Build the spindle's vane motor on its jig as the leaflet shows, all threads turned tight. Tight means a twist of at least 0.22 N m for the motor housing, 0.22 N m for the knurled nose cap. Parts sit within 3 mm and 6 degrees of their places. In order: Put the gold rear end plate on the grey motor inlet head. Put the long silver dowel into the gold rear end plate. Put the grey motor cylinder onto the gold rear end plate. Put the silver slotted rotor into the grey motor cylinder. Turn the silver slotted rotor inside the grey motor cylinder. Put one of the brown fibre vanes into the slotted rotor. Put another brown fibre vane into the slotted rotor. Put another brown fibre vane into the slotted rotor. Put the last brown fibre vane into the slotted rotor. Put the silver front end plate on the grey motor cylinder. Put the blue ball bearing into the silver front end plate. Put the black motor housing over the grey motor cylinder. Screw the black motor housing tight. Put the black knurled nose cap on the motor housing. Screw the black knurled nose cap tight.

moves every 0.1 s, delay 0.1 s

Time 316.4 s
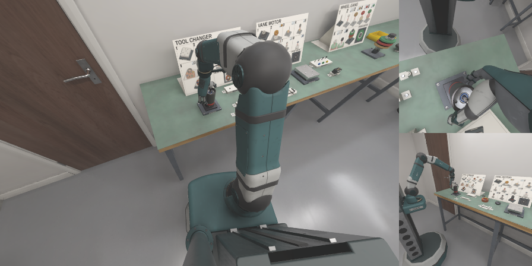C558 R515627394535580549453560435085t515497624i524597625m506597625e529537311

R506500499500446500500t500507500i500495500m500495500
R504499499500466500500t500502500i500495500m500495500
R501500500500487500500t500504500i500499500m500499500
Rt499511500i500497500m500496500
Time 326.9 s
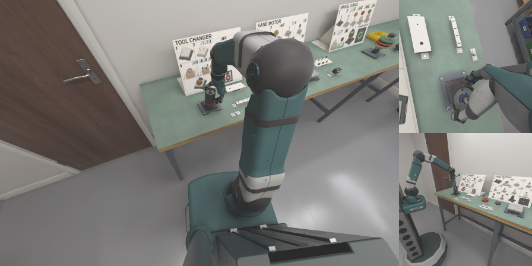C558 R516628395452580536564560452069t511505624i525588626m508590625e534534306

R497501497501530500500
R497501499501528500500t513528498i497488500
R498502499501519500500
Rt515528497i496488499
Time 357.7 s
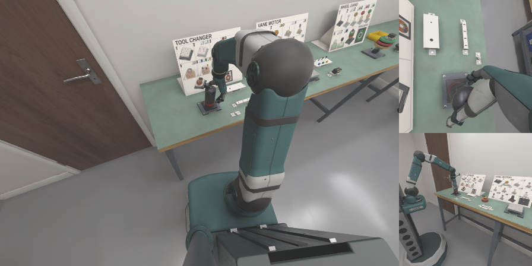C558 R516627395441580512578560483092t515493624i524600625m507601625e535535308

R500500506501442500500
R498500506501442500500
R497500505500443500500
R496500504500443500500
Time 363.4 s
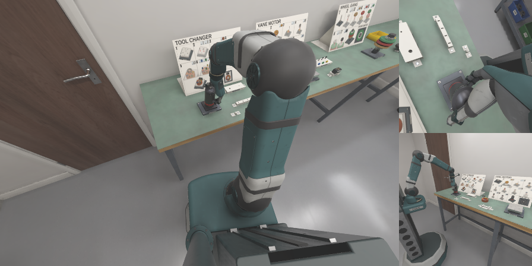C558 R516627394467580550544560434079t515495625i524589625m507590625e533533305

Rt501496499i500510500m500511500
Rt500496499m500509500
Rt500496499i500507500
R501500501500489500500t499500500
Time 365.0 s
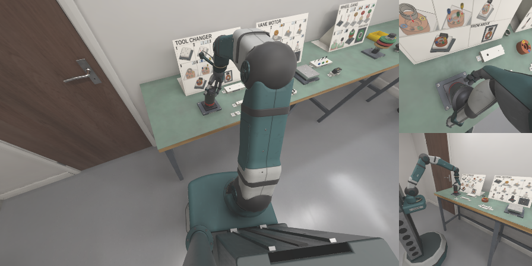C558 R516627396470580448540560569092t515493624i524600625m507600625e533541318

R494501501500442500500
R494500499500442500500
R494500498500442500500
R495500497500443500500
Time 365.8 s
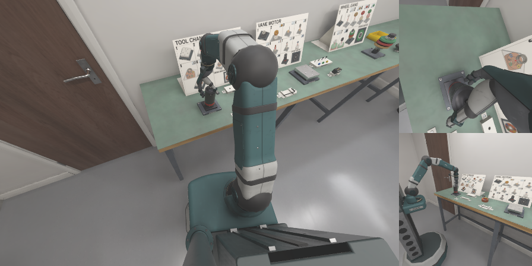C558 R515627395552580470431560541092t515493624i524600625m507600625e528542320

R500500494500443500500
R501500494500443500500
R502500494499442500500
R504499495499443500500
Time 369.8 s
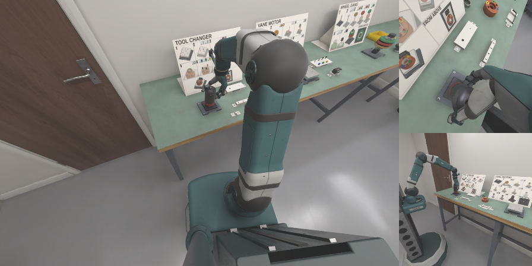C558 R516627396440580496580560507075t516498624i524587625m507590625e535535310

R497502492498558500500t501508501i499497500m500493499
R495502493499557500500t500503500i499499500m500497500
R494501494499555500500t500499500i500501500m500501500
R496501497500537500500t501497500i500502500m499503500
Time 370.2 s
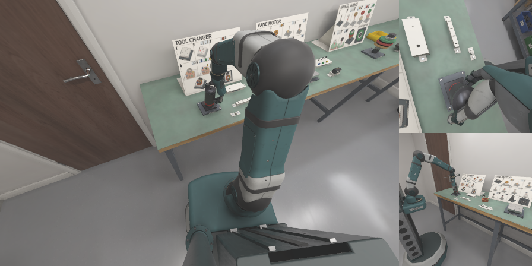C558 R516627395460580546552560440077t515497624i525588625m507590625e533533305

R498501500500515500500t501495500i500504500m500505500
R500501500500503500500t501493499i499512500m500510500
Rt500496500i499512500m500508500
Rt500502500i499506500m500504500
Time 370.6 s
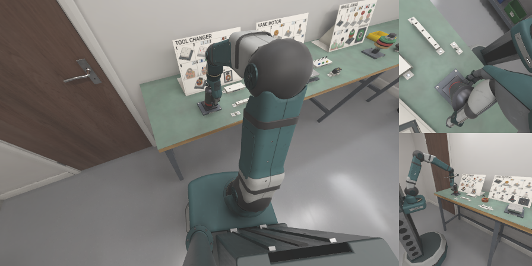C558 R516627394472580553537560429089t516492624i525595625m507596625e533533305

R501499501500491500500
R503496503500469500500i500498500
R505494504500450500500t499500500
R504493505500441500500
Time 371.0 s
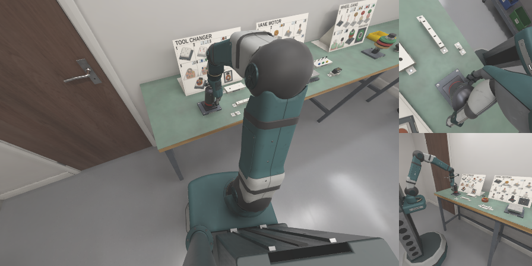C558 R516627395463580547550560438092t516494624i524601625m507600625e533533305

R503494506500440500500
R501494506500440500500
R500494506500440500500
R498494506500441500500
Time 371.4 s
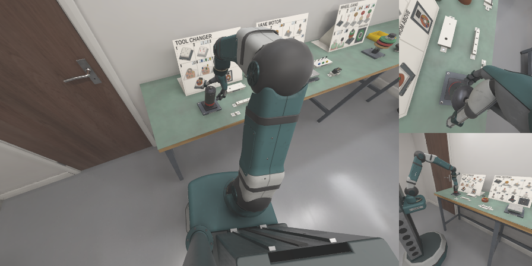C558 R516624395440580502580560496092t515493624i524600625m507600625e535535308

R497494505500441500500
R496494505500440500500
R495494504501440500500
R494494503501441500500
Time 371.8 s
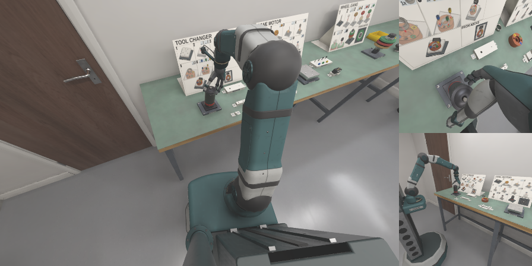C558 R516621396464580451548560564092t515493624i524600625m507600625e534539316

R494495501503443500500t500506500i500493500m500495500
R495496498509447499500
R496496496517453499500t500505500i500494500m500495500
R497496494523461498500m500498500
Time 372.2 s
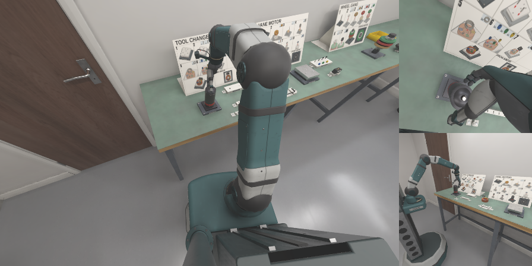C558 R515619396508585448487553584081t515499624i524593625m507596625e533537312

R498498494525468498500t500510501i500494501m500495500
R498500494526473497500t500503500i500498500m500499500
R498500494526475495500i500501500m500498500
R499500493526477494500
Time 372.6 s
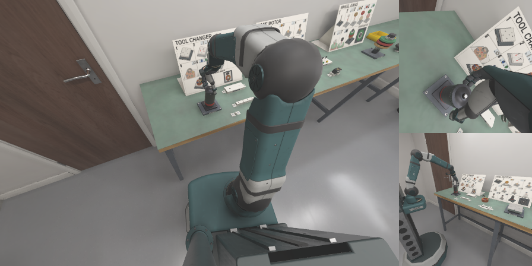C558 R515619395528595490449524583072t515504625i524589625m507592625e535530296

R499502494526478492500t500498500
R499503494527480491500t500499500
R499502495523484491500
R500501497513491495500
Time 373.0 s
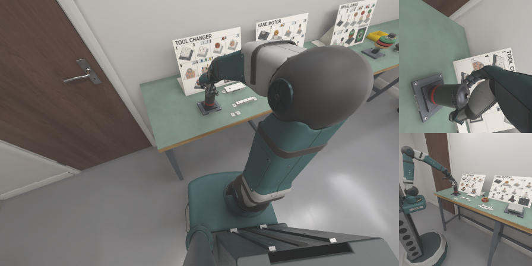C558 R515620394536587535427502568075t515502624i524592625m507592625e537527284

Rt500505500i500495500m500495500
R500500501
Rt500505500i500495500m500495500
Rt500505500i500495500m500495500
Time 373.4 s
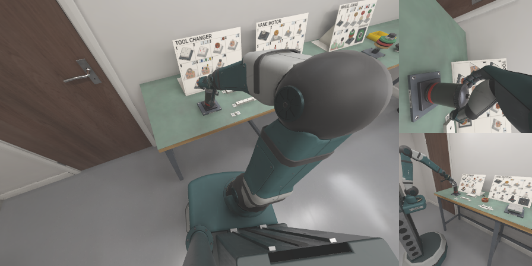C558 R515620394536583542424500565066t515506624i524587625m507587625e537526283

R500500500500500500500i500495500m500495500
Rt500504500i500495500m500495500
Rt500504500i500495500m500495500
Rt500504500i500499500m500499500
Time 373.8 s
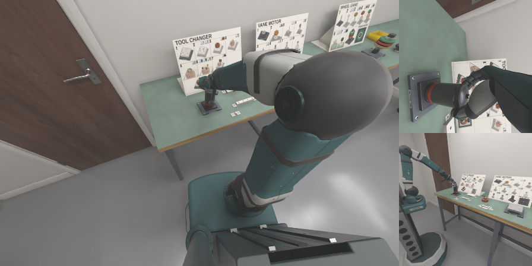C558 R515620394536583542424500565056t515511624i524582625m506582625e537526283

Rt500504500i500501500m500501500
Rt500507500i500496500m500496500
Rt501518498i499489499m500490498
Rt502528494i499484498m499484496
R500500501498502502500
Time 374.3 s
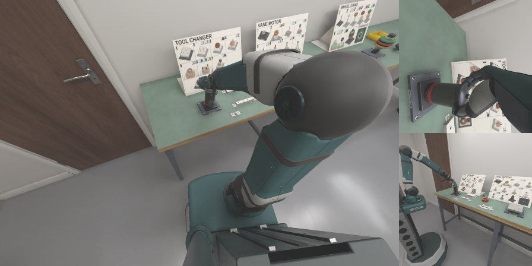C558 R515620394536583542424500565051t515514624i524580625m506580625e537526283

R500499502493508507500t502529493i499483497m500484496
R501498503489514511500
R501498503489517513500t503529494i498484498
R502499503490518513500
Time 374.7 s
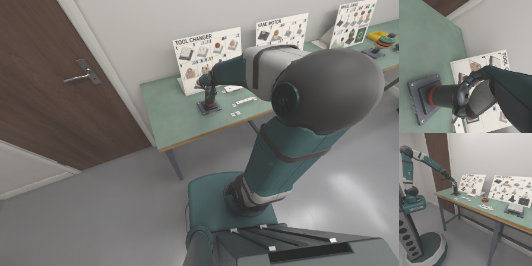C558 R515620395530592526436500577050t514514624i525579625m507579625e536527286

R502499503490518513500
R503499503491519513500
R503500502493520513500
R503500501494520513500t504530493
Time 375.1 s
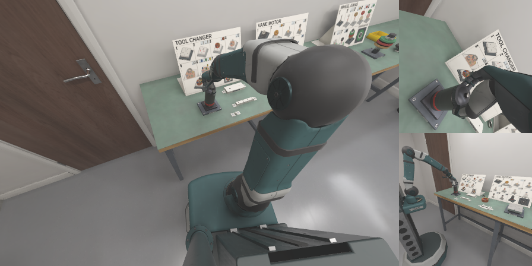C558 R515619395518598509456500590050t514513624i525579626m507579625e536527288

R503500501495520513500
R503500501496520514500
R503500500497520514500
R503500500498520514500
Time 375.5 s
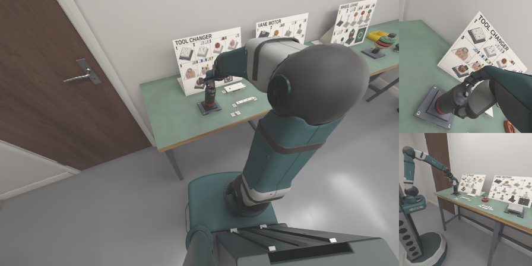C558 R515619395498600500487500599050t515514624i525579626m507579624e537528289

R503500500500520514500
R502500499501520515500
R502501499501519515500
R503501498502519515500
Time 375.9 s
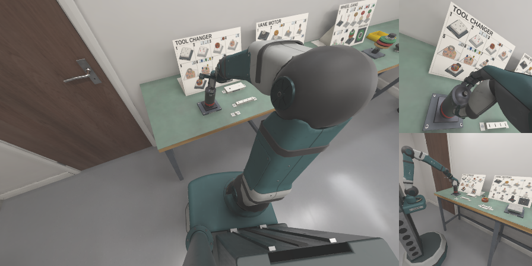C558 R515619395477597504516500599050t513514624i525579626m507579624e537527287

R503501498504519516500t507530493m499485497
R503502498505518516500
R503502497506518517500t509530494i497485497
R504502497507517517500
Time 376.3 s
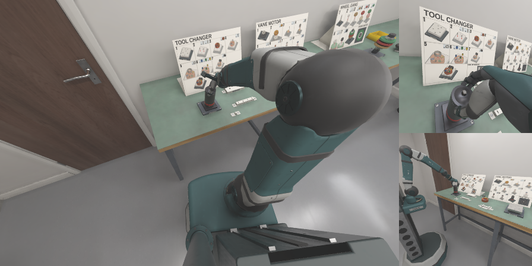C558 R515619395461591516537500593050t511514624i525579626m507580625e538527285

R504503497509516517500t510529494
R504503497508513515500
R503502498505508509500
Rt511529494
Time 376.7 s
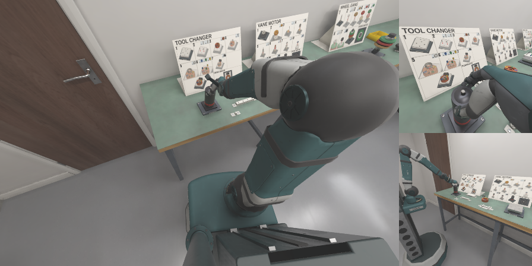C558 R515619395447577535554500584050t512514624i524579626m507581625e538526282

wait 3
Rt512529494
hold
hold
Rt506515498i498492499m499491499
Rt499500500i500499500m500499500
Rt499498500i500502500m500502500
R502501499t499496500i500504500m500504500
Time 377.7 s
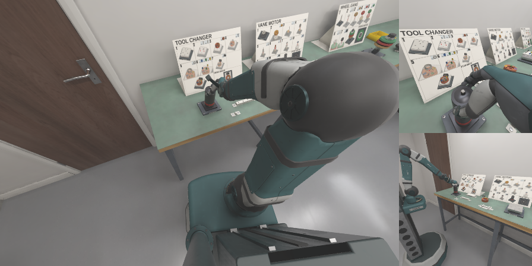C558 R516620395446576536555500583054t513513624i524581626m507583625e538526282

Rt501489500i500510500m500510500
Rt502487500i499514499m500513500
Rt502491500i499508499m500506500
Rt501497500m499501500
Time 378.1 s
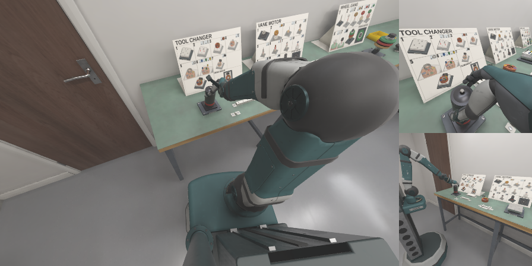C558 R516620394446576536556500583077t514502624i524593625m507594625e538526282

Ri500499500
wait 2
R499499502495492490500t501503501i500497501m500499500
R498498503490484481500t501507501i500495501m500497500
R497497504489479477500t500502500i500499500m500499500
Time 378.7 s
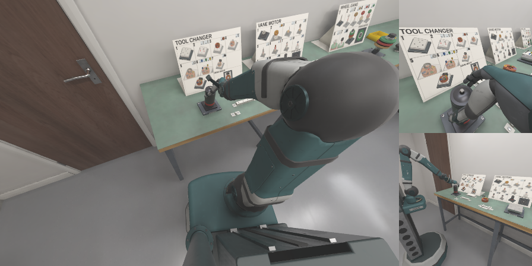C558 R516620395449580532552499585077t515501625i524592625m506593625e538526283

R497498503490477477500t500505500i500498500m500498500
R497498503493475478500t500497500i500502500m500501500
R496498502496474479500t500497500i500502500
R496499501498474480500m500501500
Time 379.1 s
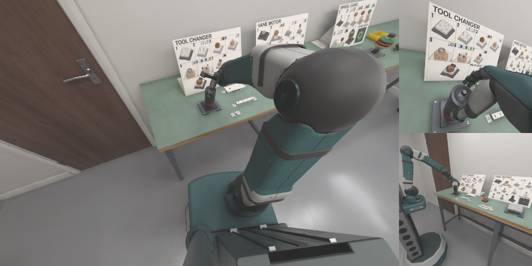C558 R516620395476597505517500598072t515504625i524590626m506591625e537527287

R496499500500473480500
R496500500502473481500
R496500499504473481500
R496500499506473481500
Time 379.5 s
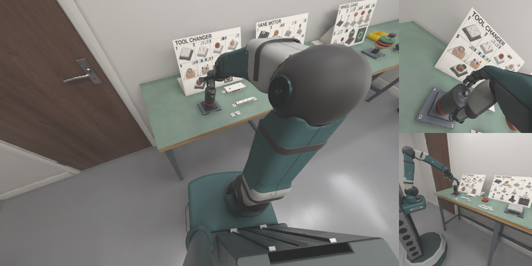C558 R515620395504600501478499598074t515502625i524592626m506592625e536528289

R497500498507473481500
R497501497510474482500
R497501496512475482500
R498502496514476482500
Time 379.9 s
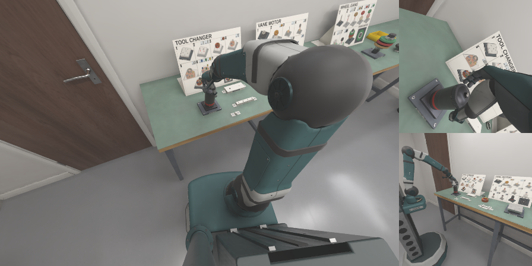C558 R515620395524596516447499585074t515502625i524592626m506592625e536527287

R498502496515478483500
R499502497511486489500
Rt500502500i500497500m500495500
R500500500
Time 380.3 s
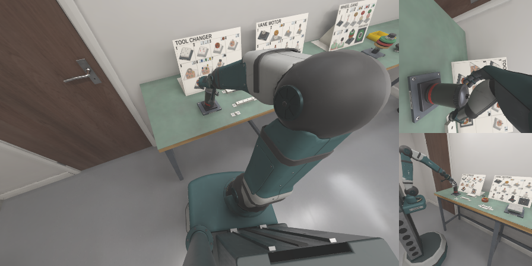C558 R515620394536583543424500565074t515502625i524592626m506592625e537526283

Ri500497500m500495500
Rt500502500i500497500m500495500
Ri500497500m500495500
Ri500496500m500495500
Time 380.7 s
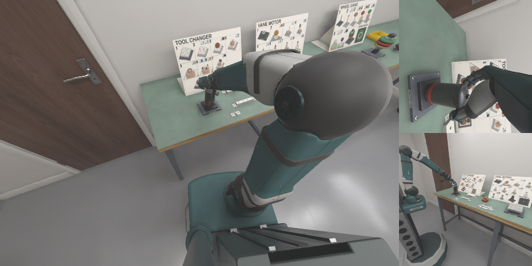C558 R515620394536583543424500565066t515505625i524587626m506585626e537526283

Rt500502500i500496500m500495500
Ri500496500m500495500
Rt500502500i500496500m501500500
Rt500503500i500496500m500501500
Ri500496500
Rt500503500i500500499
Rt500503500
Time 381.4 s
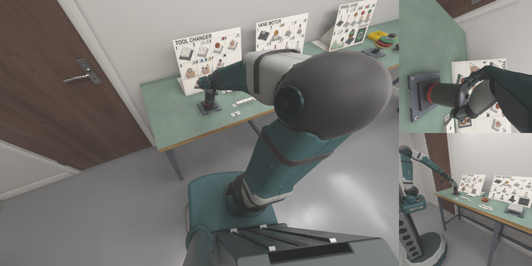C558 R515620394536583543424500565058t515509625i524581626m506582626e537526283

hold
Rt500503499
Rt500503500i500500501
Rt500504500
Rt500509499i500494500m500494499
Rt501520497i499489499m500489497
Rt502529494i499485498m500485496
R500499500499501501500t502528494
R500499501494507505500t502529493i499484497m500484496
R500498503490513510500
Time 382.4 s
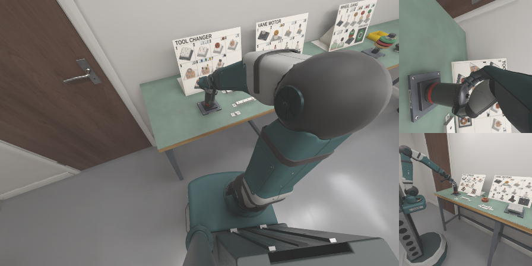C558 R515620394536583542424500565051t515514624i524581625m506580625e537527283

R501498503489516512500
R502497503489518513500
R503497503490519513500t508531493i497487498m499486497
R504497503491520513500
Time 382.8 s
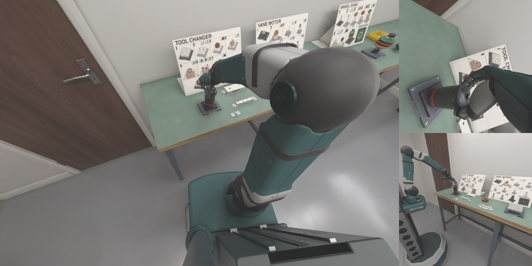C558 R514620395527594519442500581050t509513624i525577625m507579625e536527287

R505498503493520513500t512531493
R506498503494521513500t514531494i497489499
R507499503495521514500t514532493m499485497
R508500503496522514500
